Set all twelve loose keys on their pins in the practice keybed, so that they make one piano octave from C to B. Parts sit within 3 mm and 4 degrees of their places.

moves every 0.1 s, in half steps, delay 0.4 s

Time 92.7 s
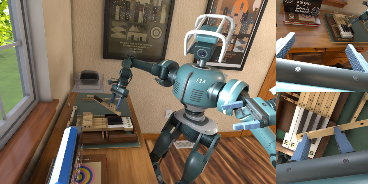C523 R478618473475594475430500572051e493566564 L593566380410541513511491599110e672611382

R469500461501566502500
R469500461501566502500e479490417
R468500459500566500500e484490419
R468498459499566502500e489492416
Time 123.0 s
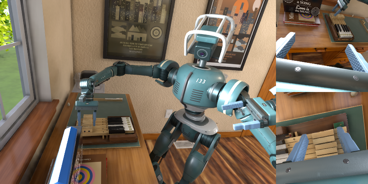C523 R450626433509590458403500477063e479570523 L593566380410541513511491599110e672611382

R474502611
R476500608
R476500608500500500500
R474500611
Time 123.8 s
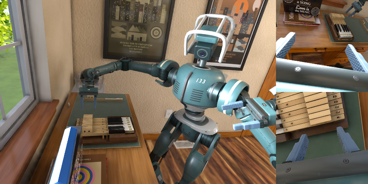C523 R440625476509590458402500478063e487569553 L593566380410541513511491599110e672611382

R474500609
R474500609500502500500
R474500611
R474500609
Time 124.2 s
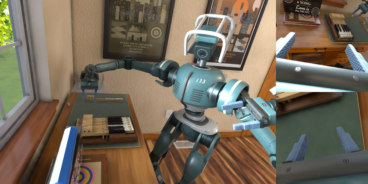C523 R435625499509590457402500479063e493569563 L593566380410541513511491599110e672611382

R475506604
R476516596
R482528578
R487536558
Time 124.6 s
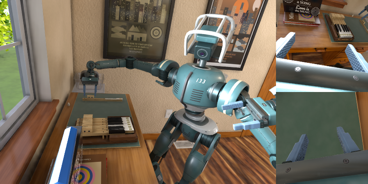C523 R429625522509590457402500480063e496569568 L593566380410541513511491599110e672611382

R492532533502502499500
R496522516
R499510504
R500504500
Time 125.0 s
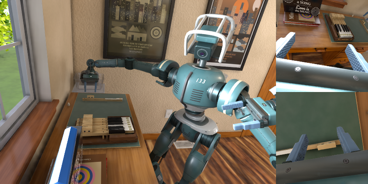C523 R425628542509590457402500480063e495570566 L593566380410541513511491599110e672611382

hold
hold
R500508500
R500516500
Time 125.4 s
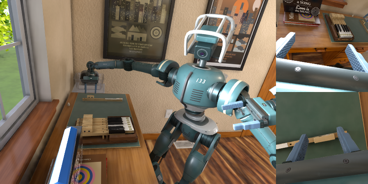C523 R424633546509590457402500481063e493572563 L593566380410541513511491599110e672611382

R500526500
R500532500
R500532500e493504489
R500528500
R500518500
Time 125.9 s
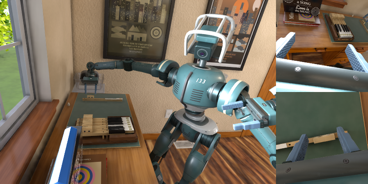C523 R424635546509590457402500481063e493572563 L593566380410541513511491599110e672611382

R500514500
hold
hold
hold
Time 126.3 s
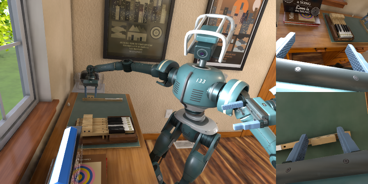C523 R424641546508590457402500481063e492574561 L593566380410541513511491599110e672611382

R500500500500500500477
R500500500
hold
hold
hold
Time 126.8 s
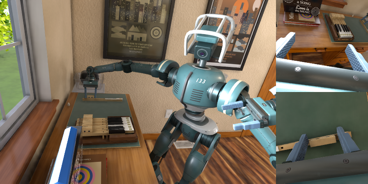C523 R424643546509590457402500481063e491574560 L593566380410541513511491599110e672611382

hold
hold
hold
R500488500
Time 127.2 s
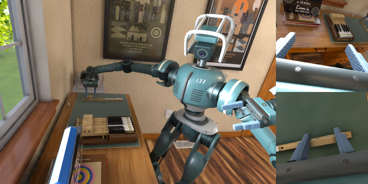C523 R424643546509590457402500481051e491574560 L593566380410541513511491599110e672611382

R500472500
R501448498
R502428493
R504416478
R509416458
R516432436500498500500
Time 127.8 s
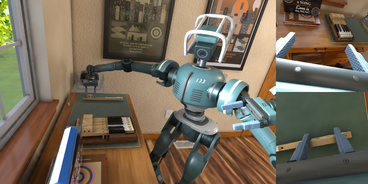C523 R424639546509590457402500481051e492573561 L593566380410541513511491599110e672611382

R520452420
R522476405
R524492398
R525500394
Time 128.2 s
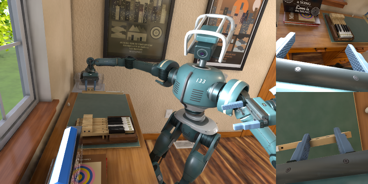C523 R425622540508590458402500481051e495569566 L593566380410541513511491599110e672611382

R525500394
R525500396499498498500
R525500396
R523500396
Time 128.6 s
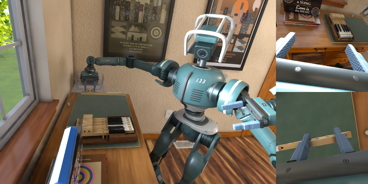C523 R430618521508590458402500480051e497567568 L593566380410541513511491599110e672611382

R523500394e475496463
R525500396500498500500e474494459
R525500396e471496454
R523500396e473500447
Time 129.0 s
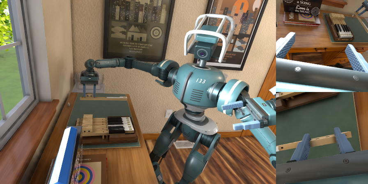C523 R435618499509590458402500479051e493568564 L593566380410541513511491599110e672611382

R523500394e473500441
R523498394e472498437
R525500396e478498434
R525500396500498500500e480498429
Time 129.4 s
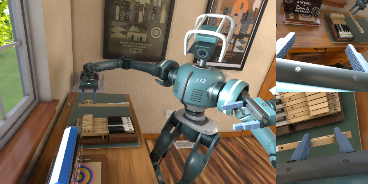C523 R440618477509590458402500479051e488567555 L593566380410541513511491599110e672611383

R523500396e484496426
R523500396
R523500401
R522506413
